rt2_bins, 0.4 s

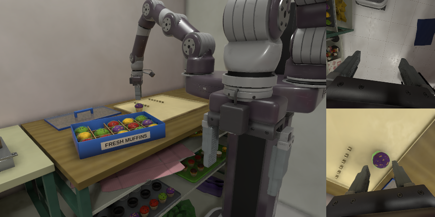R 28 -624 96, 0 0 -100, 71 70 0, 55. L 466 175 173, 0 0 -100, 0 100 0, 94. Base. Camera 747 283 358, -68 -67 -28, -70 72 -2

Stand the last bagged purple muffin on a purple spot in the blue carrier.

0 129 128 120 128 128 128 98 128 128 128 128 128 128 0 128 128 128
